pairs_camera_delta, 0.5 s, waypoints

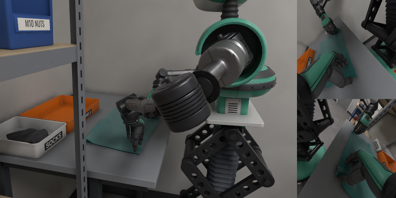R 39 83 1252, -6 96 26, -32 23 -92, 40, tips 15 19 125, 21 74 125, 4 74 125, -12 74 121, -28 77 109. L -44 177 930, -6 96 28, -18 27 -95, 42, tips 15 -18 124, 21 -75 125, 4 -75 125, -13 -76 122, -28 -78 109. Base. Camera 470, 5 -96 -29

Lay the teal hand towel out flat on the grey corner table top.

R: position x=-1 y=+14 z=+4 rotation rx=+0.0 ry=+0.1 rz=+0.1 grip=-4 thumb thumb_x=+0 thumb_y=+3 thumb_z=+0 index index_x=+0 index_y=-2 index_z=+0 middle middle_x=+0 middle_y=-2 middle_z=+0 ring ring_x=+0 ring_y=-2 ring_z=+0 little little_x=+0 little_y=-2 little_z=+0 | L: position x=+0 y=+14 z=+5 rotation rx=+0.0 ry=+0.1 rz=+0.1 grip=-2 thumb thumb_x=+0 thumb_y=-2 thumb_z=+1 index index_x=+0 index_y=+2 index_z=+1 middle middle_x=+0 middle_y=+2 middle_z=+0 ring ring_x=+0 ring_y=+3 ring_z=+0 little little_x=+0 little_y=+3 little_z=+0 | base forward=+0 left=+0 turn_left=+0.0
